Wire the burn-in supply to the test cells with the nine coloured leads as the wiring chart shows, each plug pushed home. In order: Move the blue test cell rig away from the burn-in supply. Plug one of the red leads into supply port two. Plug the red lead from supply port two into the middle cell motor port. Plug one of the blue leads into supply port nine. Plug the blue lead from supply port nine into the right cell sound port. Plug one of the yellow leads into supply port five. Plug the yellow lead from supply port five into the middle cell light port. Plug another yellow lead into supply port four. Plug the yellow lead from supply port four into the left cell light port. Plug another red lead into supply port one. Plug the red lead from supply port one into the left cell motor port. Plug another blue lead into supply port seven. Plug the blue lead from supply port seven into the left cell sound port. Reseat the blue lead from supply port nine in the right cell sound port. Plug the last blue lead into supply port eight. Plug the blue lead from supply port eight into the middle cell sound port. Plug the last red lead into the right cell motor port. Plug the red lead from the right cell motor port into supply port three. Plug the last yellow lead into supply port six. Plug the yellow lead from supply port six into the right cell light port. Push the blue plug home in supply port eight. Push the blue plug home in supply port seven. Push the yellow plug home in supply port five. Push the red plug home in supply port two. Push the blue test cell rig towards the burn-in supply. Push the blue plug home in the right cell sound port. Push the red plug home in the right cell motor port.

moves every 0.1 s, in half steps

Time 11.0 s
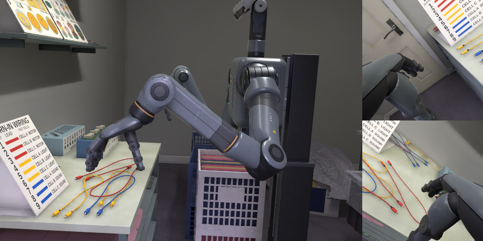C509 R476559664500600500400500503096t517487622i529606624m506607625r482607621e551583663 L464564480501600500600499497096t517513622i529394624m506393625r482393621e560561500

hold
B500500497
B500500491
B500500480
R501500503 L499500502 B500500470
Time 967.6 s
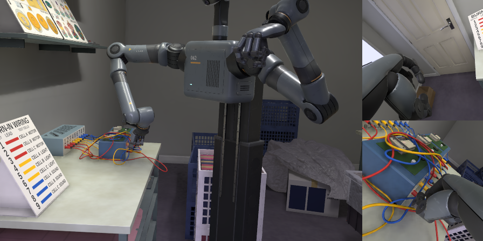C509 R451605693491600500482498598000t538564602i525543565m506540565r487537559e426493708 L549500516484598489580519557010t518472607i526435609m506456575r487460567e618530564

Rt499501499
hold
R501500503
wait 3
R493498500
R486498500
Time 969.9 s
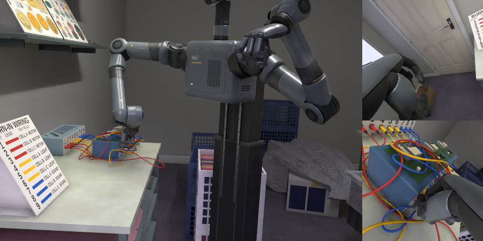C509 R439605693492600501483498598000t535562604i525543564m506540565r487537559e427488711 L550500516484598489580519557010t518472607i526435609m506456575r487460567e618530564

R472504502t505509494
Rt505509493
Rt504510492i500499500
Rt504510492
Rt503510492
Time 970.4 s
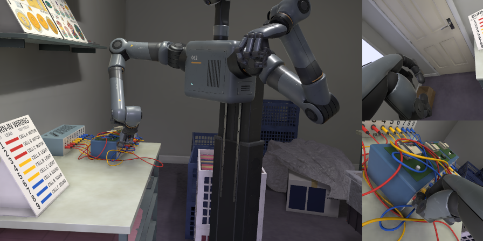C509 R438605693492600501482498598000t538564603i525543564m506540565r487537559e427488711 L550500516484598489580519557010t518472607i526435609m506456575r487460567e618530564

Rt502509492
Rt502509491
hold
R476502503t501509491
R469500503
R463500504
R461500505
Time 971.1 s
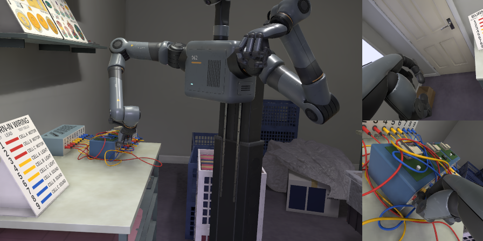C509 R436605693492600500482498598000t538565601i525543564m506540565r487537559e427488712 L550500516484598489580519557010t518472607i526435609m506456575r487460567e618530564

R459500503
R459502503
R458502505t501508492
R458502505
R458502505
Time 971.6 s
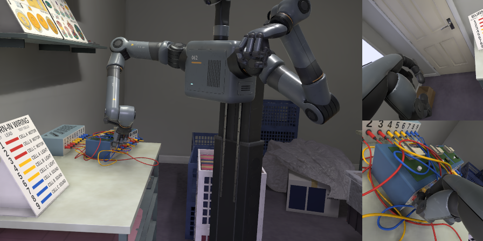C509 R431605693491600501482498598000t537564601i525543564m506540565r487537559e428487713 L550500516484598489580519557010t518472607i526435609m506456575r487460567e618530564

R458500505
R458500505t501509493
R458500505
R459500503
R459502503
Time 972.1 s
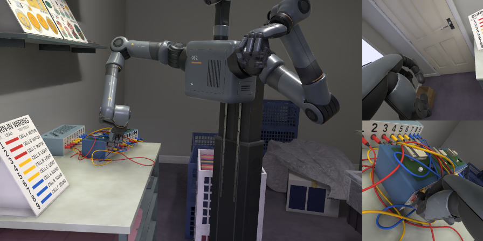C509 R425605693491600500482498598000t537564602i525543564m506540565r487537559e428486713 L550500516484598489580519557010t518472607i526435609m506456575r487460567e618530564

R463502504
Ri500499500
Ri500500501
Ri500500501
R483502503i500500501
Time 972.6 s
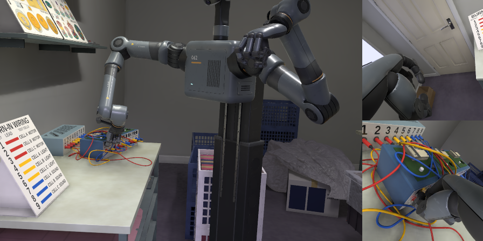C509 R423605693491600500482498598000t537564602i525543564m506540565r487537559e428486714 L550500516484598489580519557010t518472607i526435609m506456575r487460567e618530564

R499500502t501509492i500499500
R519496501i500499500
R533482498
R538466497500502500500t500501499i500499500
R534444499500504500500t499497502i500500499e521480541
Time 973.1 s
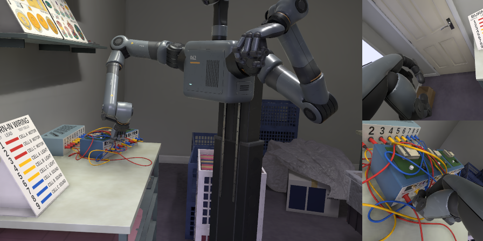C509 R429600693491600500483498599000t539567599i525544564m506540565r487537559e429484715 L549500516484598489580519557010t518472607i526435609m506456575r487460567e618530564

R528426505498506499500t499496503i500500499e534470560
R531430533498514499500i500500499e547462573
R538448562498522499500t499499501
R543472585498526499500t499500500
R547492598498530499500
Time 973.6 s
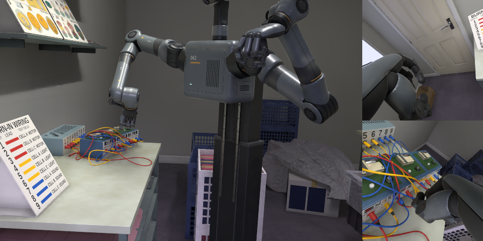C509 R439586707491600500500500600000t538563602i525544563m506540565r487537559e443476736 L549500516484598489580519557010t518472607i526435609m506456575r487460567e618530564

R544500603498528499500t499501500i500499500
R537502605500522500500t499502500
R530504608500516500500
R525508609500508500500i500499501
R519510610e560460512
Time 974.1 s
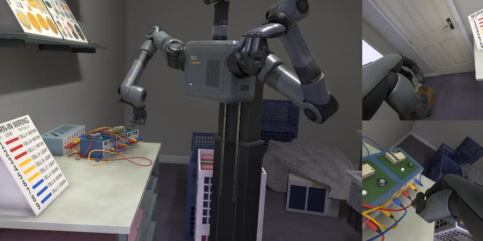C509 R448587736491600500516502599000t538563603i525543564m506540565r487537559e468469752 L549500516484598489580519557010t518472607i526435609m506456575r487460567e618530564

R512510610500498500500e535456495
R508512605501494498500e514464490
R506516598503492499500e500480490
R505526574
R503538546500498500500
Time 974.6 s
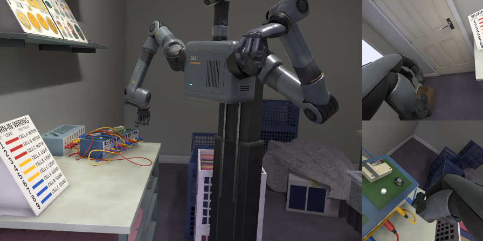C509 R449593760491600500512501599000t538563603i525543564m506540565r487537559e471462750 L549500516484598489580519557010t518472607i526435609m506456575r487460567e618531564

R501544520500498500500
R498548506
R498544499
R499540497
R501524498
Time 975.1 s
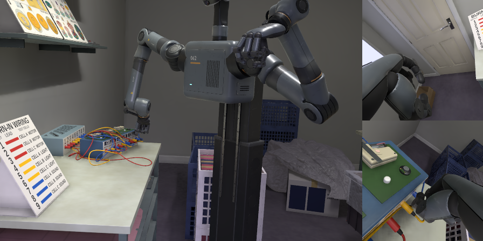C509 R449605762492600500511501599000t538563603i525543564m506540565r487537559e458471747 L549500516484598489580519557010t518472607i526435609m506456575r487460567e618530564

R500508500
hold
hold
R493500503500498500500
R484500506500496500500
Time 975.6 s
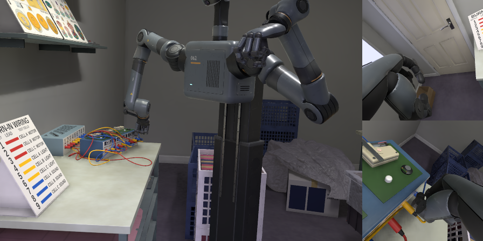C509 R448605762491600500510501600000t538563603i525543564m506540565r487537559e456472747 L549500516484598489580519557010t518472607i526435609m506456575r487460567e618530564

R481500506500496500500
R481498506500496500500
R477498509502494501500
R470500511t500503498
R465502512500494500500t501504496
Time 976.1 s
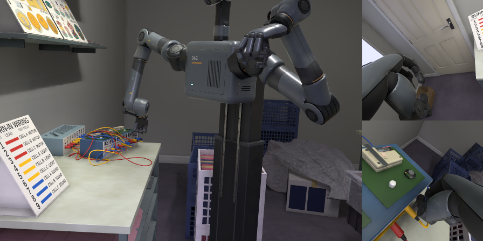C509 R446604764492600501507500600000t534561605i525543564m506540565r487537559e456472747 L550500515484598489580519557010t518472607i526435609m506456575r487460567e617530564

R458504512500492500500t502505495
R455504513t502506495 L492498504
R453502512501494503500t505506495
R454502510499492502500
R454502510499492502500t506507494
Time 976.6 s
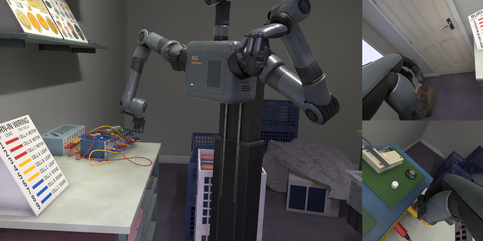C509 R441604766491600500504500600000t534561604i525543564m506540565r487537559e456472747 L550500516484598489580519557010t518472607i526435609m506456575r487460567e617531564

R454502510500492500500t506507494
R456502508500492500500t506508494
R459502506t505508494
R469502503t505509494
hold
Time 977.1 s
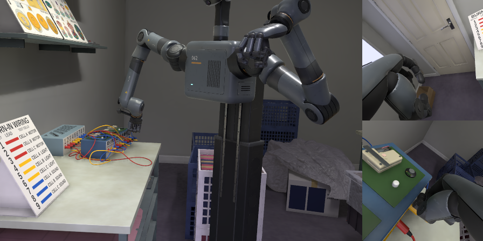C509 R437604767491600500501500600000t536563602i525543564m506540565r487537559e456473747 L550500516484598489580519557010t518472607i526435609m506456575r487460567e618531564

R480502501t505508494 L490500500
R480502501t504508494
hold
Rt503508494 L494498501
R480502501500496500500
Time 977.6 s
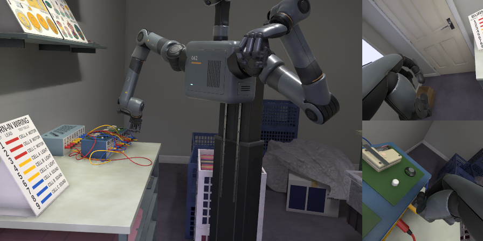C509 R437604767491600500501500600000t538565602i525544564m506540565r487537559e455473746 L550500516484598489580519557010t518472607i526435609m506456575r487460567e618530564

hold
R473502504500494500500
R467500506500492500500
R461500507500490500500
R458502508500488500500t502507494
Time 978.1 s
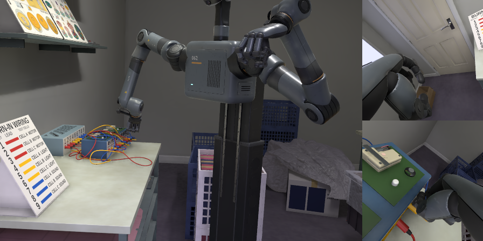C509 R435604768491600501497499600000t537565602i525544564m506540565r487537559e455473746 L550500516484598489580519557010t518472607i526435609m506456575r487460567e618530564

R456502508500488500500
R456502508500488500500
R456504508500488500500t503506494i500499500
R455504506500488500500t503506495
R455502506500488500500
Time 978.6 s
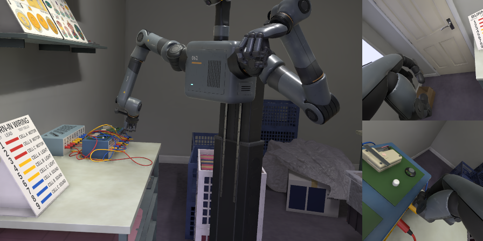C509 R431604771491600501490498600000t537565600i525544564m506540565r487537559e455473746 L550500516484598489580519557010t518472607i526435609m506456575r487460567e617530564

R453502504500488500500t503505496i500499500
R453502504500488500500
R453504504500488500500
R454504503500488500500t503505497
R454504503498488499500
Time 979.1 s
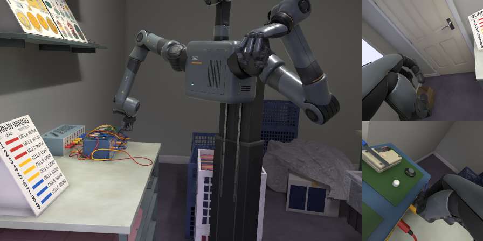C509 R426604773491600501484497599000t537565600i525544564m506540565r487537559e454474746 L550500516484598489580520557010t518472607i526435609m506456575r487460567e617530564

R458504501498490499500i500499500
Rt503504498
hold
Rt503504498
R476502496
